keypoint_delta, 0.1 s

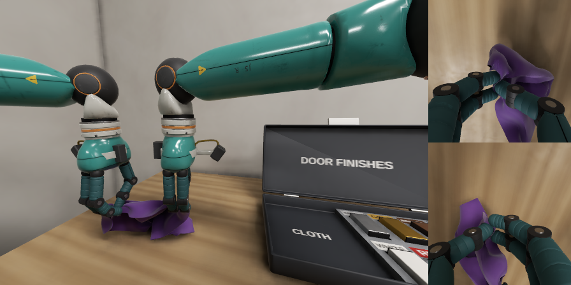R -66 167 265, -2 100 7, -2 6 -100, 0, tips 0 -16 142, 12 -5 143, -12 -4 144. L -203 172 278, 4 100 7, 30 -8 95, 0, tips 0 3 141, 12 -8 144, -12 -8 144. Base. Camera 266, 0 14 99, 100 0 0

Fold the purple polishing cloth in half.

R478457497500499506496500507t500523489i500484490m500483490 L478455501504499507509500506t500482488i500516493m500517492 B500500500
